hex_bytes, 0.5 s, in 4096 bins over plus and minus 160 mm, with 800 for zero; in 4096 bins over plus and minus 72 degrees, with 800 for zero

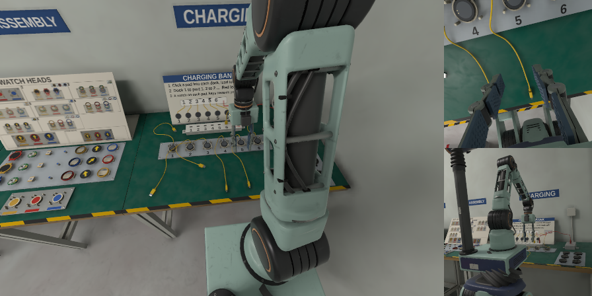R 84 537 422, 6 98 -21, 99 -2 15, 48. Base. Camera 651, 0 79 61, 100 0 0

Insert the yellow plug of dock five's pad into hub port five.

4048B2B1E8064BB7CCA63800800800
